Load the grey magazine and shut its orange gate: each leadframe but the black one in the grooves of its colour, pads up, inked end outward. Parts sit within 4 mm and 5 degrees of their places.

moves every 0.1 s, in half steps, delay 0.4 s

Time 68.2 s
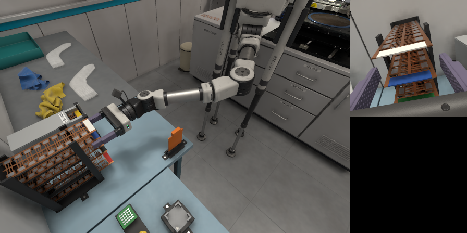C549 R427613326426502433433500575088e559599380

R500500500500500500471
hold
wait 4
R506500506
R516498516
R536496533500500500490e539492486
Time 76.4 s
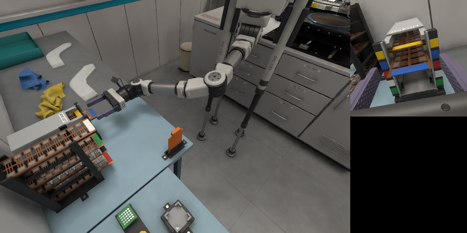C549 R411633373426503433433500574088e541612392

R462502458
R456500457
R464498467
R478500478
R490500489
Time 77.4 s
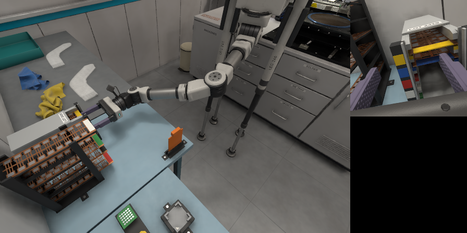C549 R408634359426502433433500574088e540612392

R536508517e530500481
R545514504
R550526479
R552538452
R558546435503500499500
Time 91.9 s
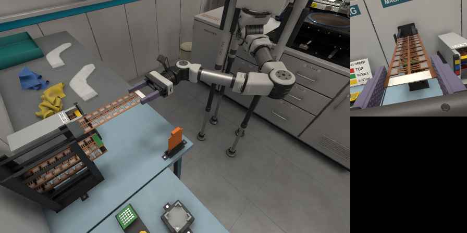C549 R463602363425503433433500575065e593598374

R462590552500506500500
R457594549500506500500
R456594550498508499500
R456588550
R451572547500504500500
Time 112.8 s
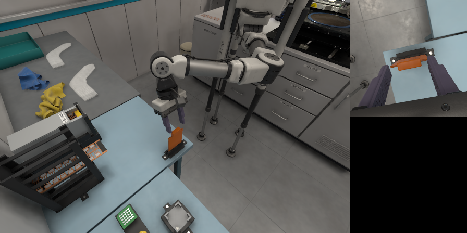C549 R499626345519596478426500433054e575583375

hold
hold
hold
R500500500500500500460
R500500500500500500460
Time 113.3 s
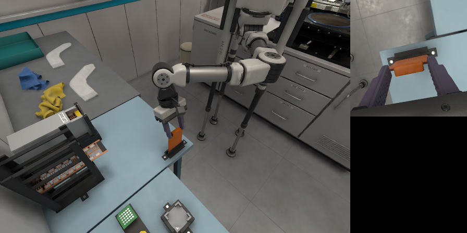C549 R499634345519596479426500433054e576582375

R500500500500500500460
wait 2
R500500500500500500460
R500498500
R498484499
R498466499500502500500
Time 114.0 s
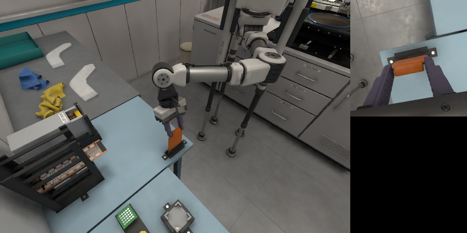C549 R499634345519596479426500433040e576582375

R498442499500504500500e499452506
R497428501500508500500e497434510
R486430508500514500500
R475444518500522500500
R465454523500530500500
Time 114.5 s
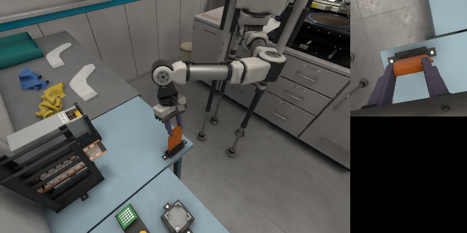C549 R498630345519596479425500434039e576580375

R458458526499536502500
R454458530499538502500
R454458530499538502500e475476511
R455458531498538499500e474476512
R455460531500538500500e477480512
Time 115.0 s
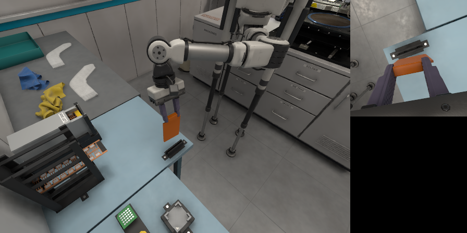C549 R494614348515596476416500447039e573569378

R454462530499538502500
R453464532499538502500
R449466535499538502500
R444470539499538502500
R442476542497538501500e459488517
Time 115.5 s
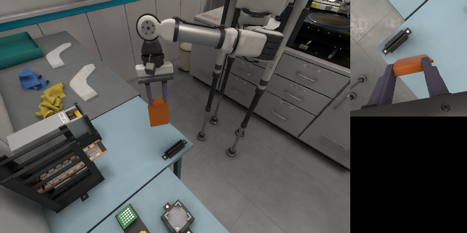C549 R482603356505596472402499479039e567564381

R438480544498538499500e462488521
R436484548500538500500
R433488549499536502500
R432490548499536502500
R431490549499538502500
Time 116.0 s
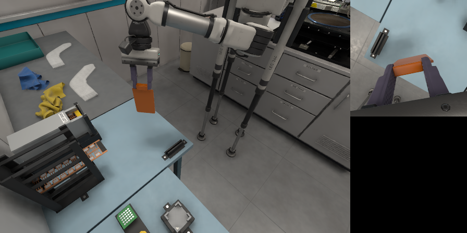C549 R468595366494596471401498514039e559561384

R432488550499538502500
R432488550499538502500
R435488550498536499500
R440490545498534499500
R453492535499526502500
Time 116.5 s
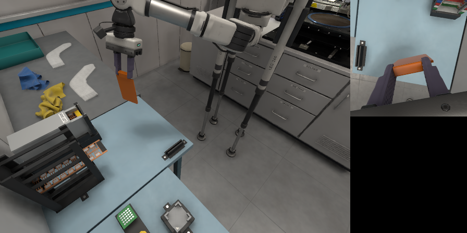C549 R450592379485595475412498547039e546561390

R470496522499518502500
R487498511
hold
hold
hold
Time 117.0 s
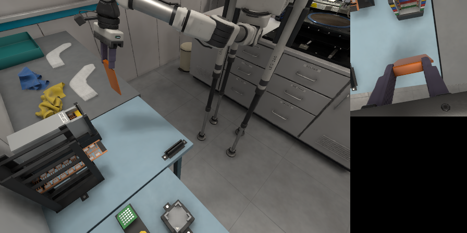C549 R434589391477595480430499572039e533562399

hold
B501500500
B508498500
B522495500
B537492500
B549489500
B555488500
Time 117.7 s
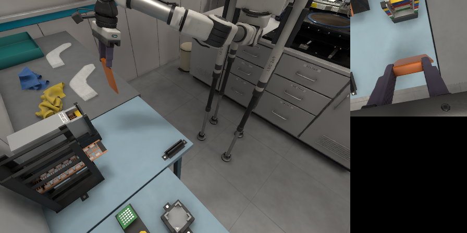C549 R432589392476595480433499574039e532562400

B557487500
B552488500
B543490501
B529494500
B514497500
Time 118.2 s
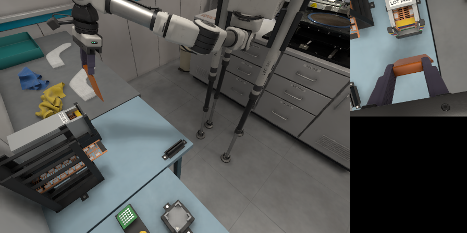C549 R418589378476595480433499574039e517562386

hold
hold
hold
hold
hold
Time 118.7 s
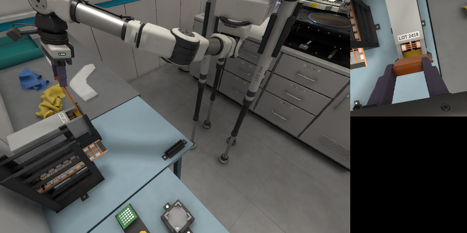C549 R402589364477595481433499574039e502562373

hold
hold
hold
R502506504
R502512508
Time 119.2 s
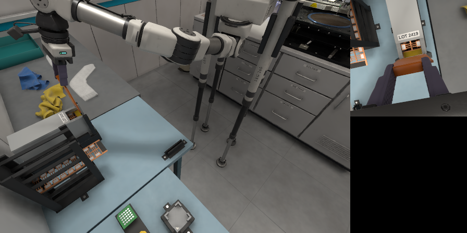C549 R403589365476595480433499574039e503562373

R501514505
R501516503
R500518500
R500518500
R500512500
hold
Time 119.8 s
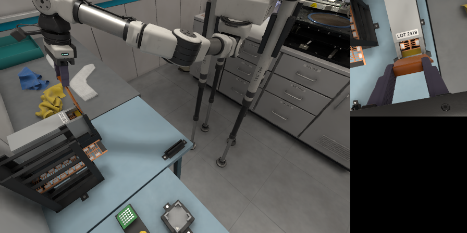C549 R403591366476595480433499574039e503563372

hold
hold
R500514500
R500532500
R500554500
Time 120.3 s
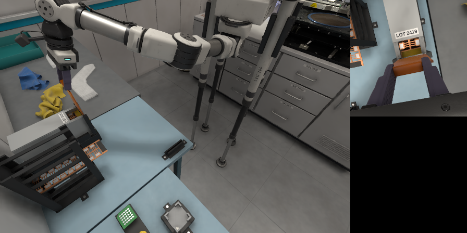C549 R403594366476595480433499574039e503565371

R499566502e509528485
R500572500
R500570500
R500564500
R502552501
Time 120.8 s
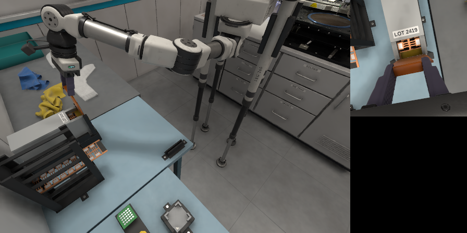C549 R403602366476595480433499574039e504569369

R502536501
R500524500
R500512500
hold
hold
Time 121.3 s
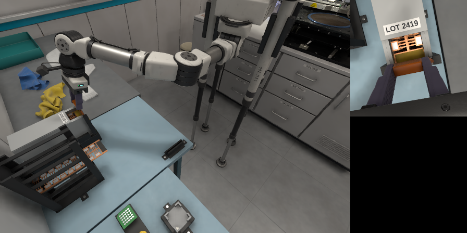C549 R403619366476595480433498574039e506577366

hold
R501504498500500500521
hold
hold
hold
hold
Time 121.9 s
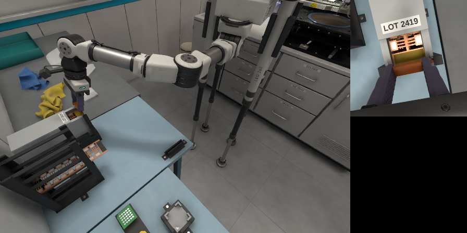C549 R403621366476595480433499574039e506579365

R500498500
R501490503
R502476504
R512456512e507470500
R525434524
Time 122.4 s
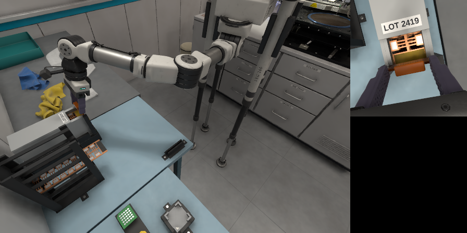C549 R404621366476595480433499574060e506579365

R539424535
R549426546
R546440544
R534460532501500498500e519474495
R519478519
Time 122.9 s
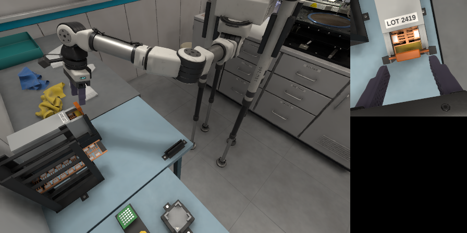C549 R407610370476595480433499574060e508574365

R508492507
hold
R500500500
hold
hold
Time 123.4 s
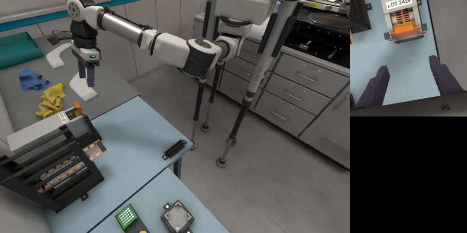C549 R416599378476595480433499574060e513567363

hold
hold
hold
hold
hold
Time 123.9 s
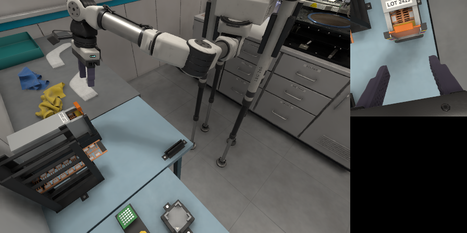C549 R416599378477595480433499574060e513566363

hold
hold
hold
hold
